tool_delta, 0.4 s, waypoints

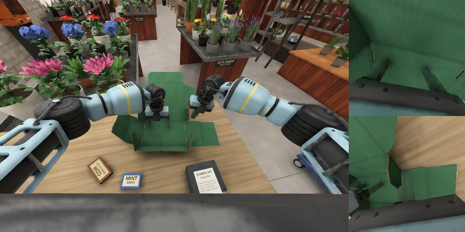R 102 477 402, -25 97 2, 97 25 -1, 0. L -86 533 377, 0 99 -16, 100 0 0, 90. Base. Head 0 50. Camera 549, 0 76 64, 100 0 0

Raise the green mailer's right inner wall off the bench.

R456603468478499500500 L501500510500500500500 B500500500
